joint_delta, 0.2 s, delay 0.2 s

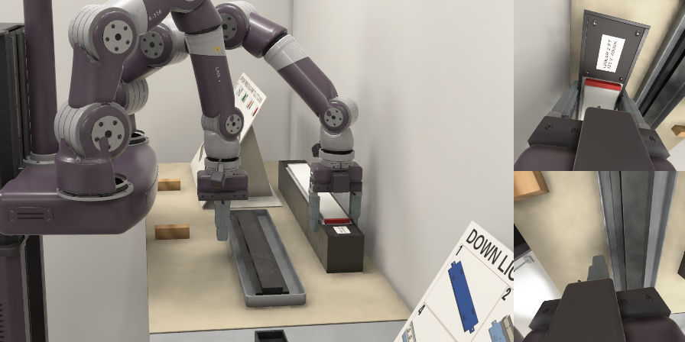R joints -35 10 39 117 -1 15 -59, 282 -37 902, 0 -1 -100, 100 7 -1, 0. L joints -25 45 17 71 0 47 -60, 504 -16 913, -1 1 -100, -100 -9 1, 70. Torso joints 721. Base. Camera 266 -1568 1430, 5 97 -25, 100 -5 1

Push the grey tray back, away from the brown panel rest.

R500525514485498477500500 L526476514528501481472490 B500500500
